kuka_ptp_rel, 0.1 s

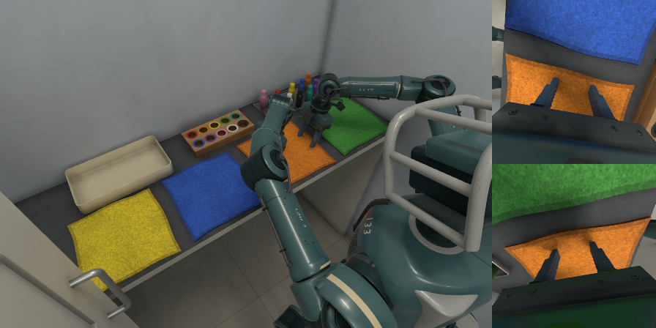R joints 108 46 -107 89 -67 75 -45, 514 -202 24, 3 26 -97, -100 9 0, 57. L joints 112 -10 -122 53 -61 88 139, 533 -12 26, 3 26 -97, 100 -9 0, 57. Torso joints 244. Base. Camera 17 450 781, 53 -40 -75, -62 -79 -2

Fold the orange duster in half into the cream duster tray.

R: PTP_REL {A1 -0.13, A2 0.02, A3 -0.03, A4 0.09, A5 -0.10, A6 -0.16, A7 0.05}
L: PTP_REL {A1 -0.09, A2 0.03, A3 -0.05, A4 0.09, A5 -0.05, A6 -0.13, A7 0.06}
